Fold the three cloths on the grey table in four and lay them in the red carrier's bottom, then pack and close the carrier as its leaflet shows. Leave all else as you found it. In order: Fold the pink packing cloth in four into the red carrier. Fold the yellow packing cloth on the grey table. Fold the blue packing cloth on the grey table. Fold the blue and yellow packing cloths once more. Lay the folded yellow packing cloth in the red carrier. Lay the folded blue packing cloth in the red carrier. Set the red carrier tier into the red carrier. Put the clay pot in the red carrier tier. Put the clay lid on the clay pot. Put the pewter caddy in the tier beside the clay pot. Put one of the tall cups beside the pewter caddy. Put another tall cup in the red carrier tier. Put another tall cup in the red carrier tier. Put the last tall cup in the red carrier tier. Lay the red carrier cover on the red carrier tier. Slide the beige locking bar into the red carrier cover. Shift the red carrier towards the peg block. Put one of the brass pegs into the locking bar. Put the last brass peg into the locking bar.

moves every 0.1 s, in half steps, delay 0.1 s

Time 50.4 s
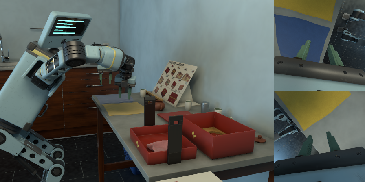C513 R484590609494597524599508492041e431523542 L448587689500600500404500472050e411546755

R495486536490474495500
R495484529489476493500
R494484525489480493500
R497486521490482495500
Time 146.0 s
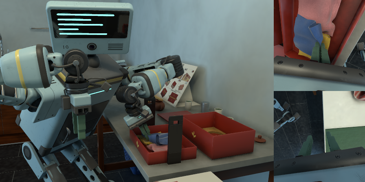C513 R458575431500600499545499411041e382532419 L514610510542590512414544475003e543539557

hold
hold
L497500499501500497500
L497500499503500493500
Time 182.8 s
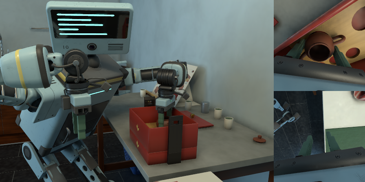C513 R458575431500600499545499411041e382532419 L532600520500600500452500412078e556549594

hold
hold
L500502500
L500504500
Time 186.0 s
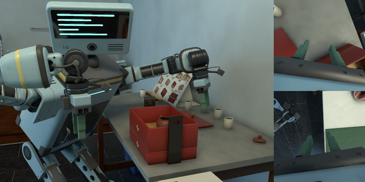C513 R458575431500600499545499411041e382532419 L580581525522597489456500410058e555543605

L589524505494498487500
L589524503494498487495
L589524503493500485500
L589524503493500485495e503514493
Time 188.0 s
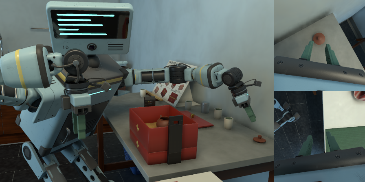C513 R458574431500600499545499411041e382532419 L633596527545587479458500409035e557555597

L516538488
L517540489
L517538489
L515536490
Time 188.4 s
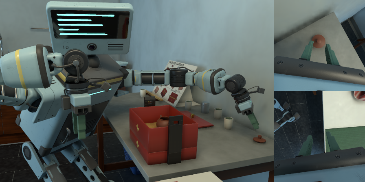C513 R458575431500600499545499411041e382532419 L636604525545587479458500409035e557558592

L514532491
L511526495
L507520496
L505518497
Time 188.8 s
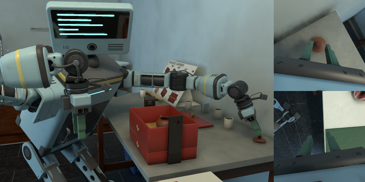C513 R458575431500600499545499411041e382532419 L639610523545587479458500409035e556562586

L506516498
L504512500
L503508498
L502506499
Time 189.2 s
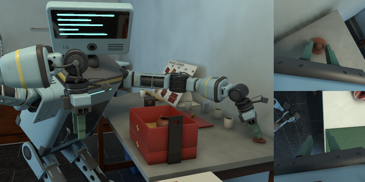C513 R458574431500600499545499411041e382532419 L640614523545587479458500409035e556564583

hold
L500500500
hold
hold
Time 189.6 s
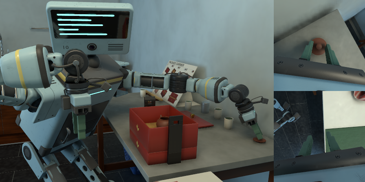C513 R458574431500600499545499411041e382532419 L640614523545587479458500409035e556564583

hold
L500500500500500500497
hold
L500500500500500500497
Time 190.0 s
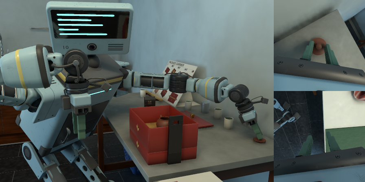C513 R458575431500600499545499411041e382532419 L640614523545587479458500409032e556564583

hold
L500500500500500500497
hold
L500500500500500500497
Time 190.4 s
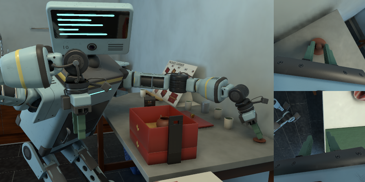C513 R458575431500600499545499411041e382532419 L640614523545587479458500409026e556564583

hold
L500500500500500500497
hold
L500500500500500500497
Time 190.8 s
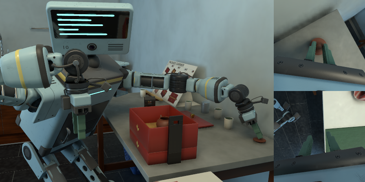C513 R458575431500600499545499411041e382532419 L640614523545587479458500409020e556564583

hold
L500500500500500500497
hold
L500500500500500500497
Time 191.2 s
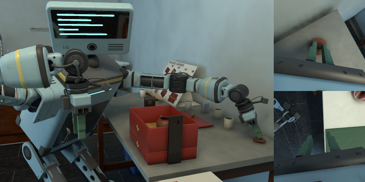C513 R458575431500600499545499411041e382532419 L640614523545587479458500409015e556564583

hold
hold
L500500500500500500497
hold
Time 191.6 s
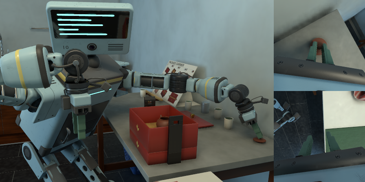C513 R458575431500600499545499411041e382532419 L640614523545587479458500409015e556564583

hold
hold
hold
L500494500e500490500
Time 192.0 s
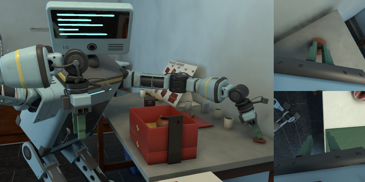C513 R458575431500600499545499411041e382532419 L640614523545587479458500409015e556564583

L498488501
L497480502
L495476503
L492468503
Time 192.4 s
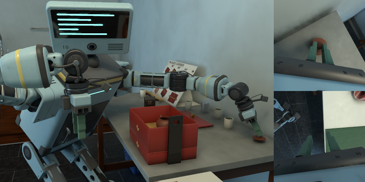C513 R458575431500600499545499411041e382532419 L640611523545587479458500409015e556562584

L486464504500498500500
L477456505500496500500
L467450507500494500500
L455444507500494500500
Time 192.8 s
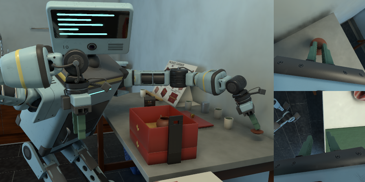C513 R458575431500600499545499411041e382532419 L636602524546587480460500408015e557558589

L449440509500492500500e501462542
L447436510500492500500
L444438509501492502500
L439448508501492502500
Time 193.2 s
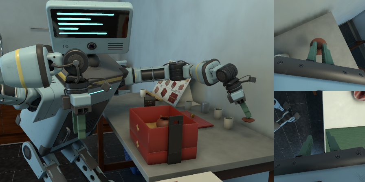C513 R458575431500600499545499411041e382531419 L625589526547586483466500406015e557551599

L434456504500492500500
L427468501500490500500
L423476499500488500500e495478518
L420484496501488502500
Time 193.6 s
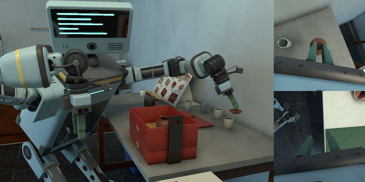C513 R458575431500600499545499411041e382532419 L610580527549586486472500404015e556547605

L416486499501488502500
L416486499500490500500
L418490498501490502500
L417488496499488503500
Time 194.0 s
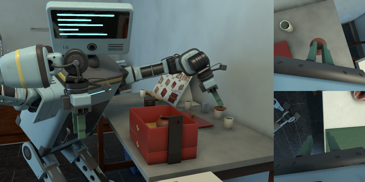C513 R458574431500600499545499411041e382532419 L592577527550586490480500402015e555543608

L416488494498488501500e497482488
L415488497500488500500e496478486
L415488497501488502500e496478479
L417488496501488502500
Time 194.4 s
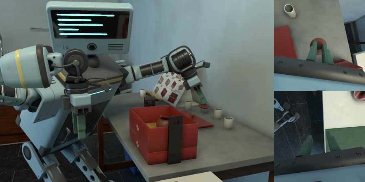C513 R458575431500600499545499411041e382532419 L574575526550586494490500401015e554540606

L421490495501490502500
L426494495500490500500e489464471
L432498493500490500500e486458471
L437502490500490500500
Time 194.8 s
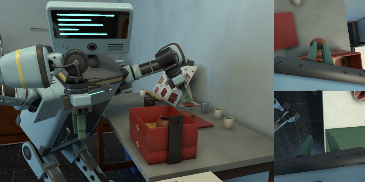C513 R458575431500600499545499411041e382532419 L557573525551586499498500400015e553534600

L443506489501490502500
L446508489501490502500
L446508489500492500500e486476464
L445508488500492500500e480462465
